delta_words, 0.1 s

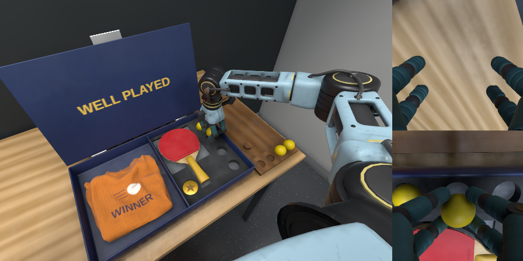R 58 538 467, 5 100 2, 53 0 -85, 15, tips 19 -15 131, 19 16 131, -19 19 131, -19 -18 131. L -423 412 64, 0 100 0, 3 0 -100, 69, tips 19 43 131, 19 -42 131, -19 -43 131, -19 43 131. Base. Head -32 49. Camera 1403, 0 75 66, 100 0 0

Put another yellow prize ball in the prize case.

R down 19 tipaway 0 close 15t499502500i501498499m501493498r501506498 L right 0 open 1t500500500i500500500m500500500r500500500 B500500500 E501500
